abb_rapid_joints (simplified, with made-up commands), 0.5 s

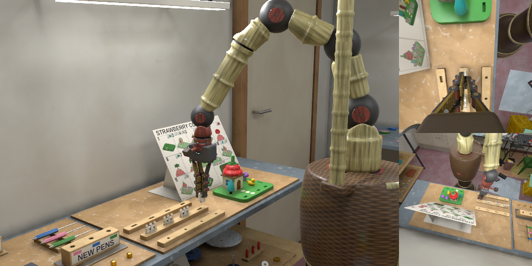R joints -40 16 40 94 0 30 119, 430 339 87, 1 0 -100, -98 -21 -1, 5. Torso joints 260. Base. Camera -771 1320 645, 76 -61 -21, -63 -78 -1
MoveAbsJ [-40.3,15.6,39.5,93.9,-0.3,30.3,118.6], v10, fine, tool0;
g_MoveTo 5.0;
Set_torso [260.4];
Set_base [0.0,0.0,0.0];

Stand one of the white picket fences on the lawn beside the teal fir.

MoveAbsJ [-30.1,5.2,41.5,105.0,-0.4,28.0,108.5], v300, fine, tool0;
g_MoveTo 0.0;
